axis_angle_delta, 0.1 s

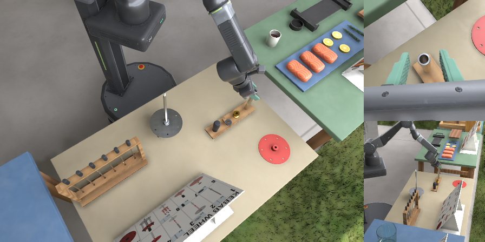R 695 -161 148, 58 30 -76, 45 -89 -1, 46. Base. Camera 587 -812 1000, -13 43 -89, 93 36 3

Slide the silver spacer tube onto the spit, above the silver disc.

position: 0.0 -0.1 -1.5; rotation: -0.47 -0.88 -0.05 0.1
base: 0.0 0.0 0.0
